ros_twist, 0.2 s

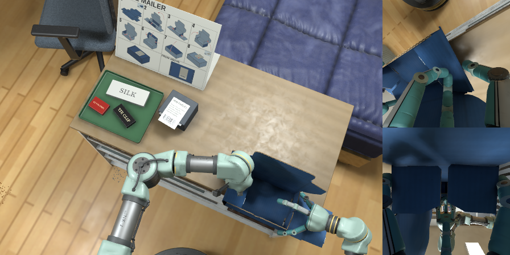R 532 -173 804, -1 91 -41, -87 19 45, 142, tips 0 -98 136, 80 49 140, -59 34 147. L 532 8 824, 2 -14 -99, -3 99 -14, 20, tips 0 42 146, 6 0 145, -6 1 144. Base. Camera 260 63 2052, 30 15 -94, 43 -90 0

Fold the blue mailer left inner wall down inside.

right_twist: {linear: {x: 0.000, y: 0.000, z: 0.000}, angular: {x: 0.00, y: 0.00, z: 0.00}}
right_gripper: {position: 0.142}
right_thumb: {thumb_x: 0.000, thumb_y: 0.000, thumb_z: 0.000}
right_index: {index_x: 0.000, index_y: 0.000, index_z: 0.000}
right_middle: {middle_x: 0.000, middle_y: 0.000, middle_z: 0.000}
left_twist: {linear: {x: 0.000, y: 0.008, z: 0.009}, angular: {x: 0.00, y: 0.00, z: 0.00}}
left_gripper: {position: 0.028}
left_thumb: {thumb_x: 0.000, thumb_y: -0.013, thumb_z: 0.003}
left_index: {index_x: 0.037, index_y: -0.021, index_z: 0.006}
left_middle: {middle_x: -0.038, middle_y: -0.021, middle_z: 0.007}
cmd_vel: {linear: {x: 0.000, y: 0.000}, angular: {z: 0.00}}
